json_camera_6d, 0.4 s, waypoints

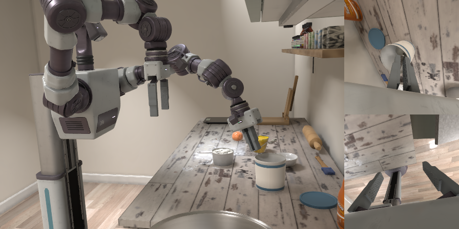R -36 -17 978, 5 98 18, -25 19 -95, 104. L 284 125 1118, 35 93 -10, -59 30 75, 8. Camera 470, -5 -98 -18
{"right": {"position": [-0.036, -0.017, 0.978], "rotation": [0.968, -0.004, -0.251, -0.246, 0.188, -0.951], "gripper": 0.104}, "left": {"position": [0.284, 0.125, 1.118], "rotation": [-0.731, 0.203, -0.651, -0.588, 0.295, 0.753], "gripper": 0.008}}

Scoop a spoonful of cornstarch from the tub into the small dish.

{"right": {"position": [-0.036, -0.017, 0.977], "rotation": [0.968, -0.004, -0.252, -0.246, 0.189, -0.951], "gripper": 0.104}, "left": {"position": [0.330, 0.127, 1.186], "rotation": [-0.750, 0.229, -0.620, -0.562, 0.272, 0.781], "gripper": 0.000}}
